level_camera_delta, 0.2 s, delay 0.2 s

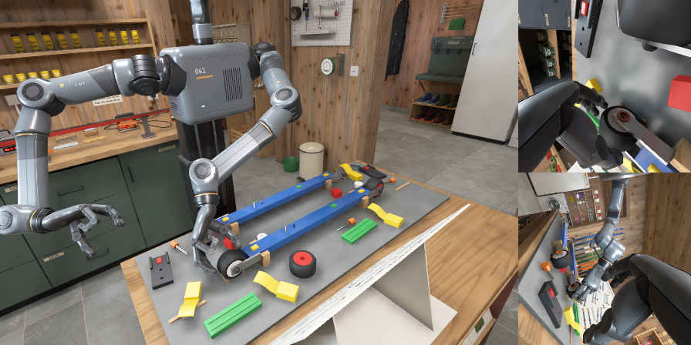R -427 440 560, 74 57 -37, 67 -56 48, 79, tips 17 -1 123, 28 95 125, 6 94 125, -13 40 66. L -119 503 534, 66 63 -41, 74 -44 52, 70, tips 16 -7 124, 28 -95 125, 6 -93 125, -13 -42 57. Base. Camera 576, -3 45 89, 100 6 0

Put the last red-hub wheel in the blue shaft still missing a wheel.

R500500500500500500501t500500500i500500500m500500500r500500500 L499456489511484510526t501520498i501490499m500486500r500502509 B500500500
